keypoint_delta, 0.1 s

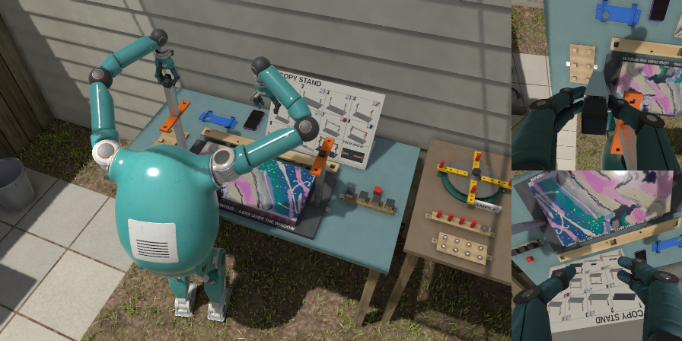R -2 1210 1411, 10 99 13, -78 0 62, 60, tips 0 -39 145, 12 38 146, -12 38 147. L -453 1227 1625, -1 100 -2, 94 1 -35, 24, tips 0 20 145, 12 -21 146, -12 -21 146. Base. Camera 2346, -3 75 66, 100 4 0

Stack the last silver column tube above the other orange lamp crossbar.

R500500500504500497497500503t500500500i500500500m500500500 L504449483487500503514500491t500475488i500522492m500521492 B500500500
